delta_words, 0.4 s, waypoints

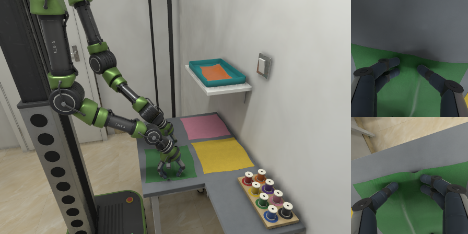R -42 760 803, 0 100 0, -100 0 -1, 42, tips 0 -31 145, 12 29 146, -12 29 146. L -74 761 1001, 0 100 0, 98 0 20, 32, tips 0 23 144, 12 -26 146, -12 -26 146. Base. Camera 777, -2 50 87, 100 3 0

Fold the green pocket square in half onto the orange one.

R left 1 down 2 tipaway 0 open 1t500500501i500501502m500501501 L right 1 down 1 tipaway 0 open 9t500506501i500498501m500497501 B500500500
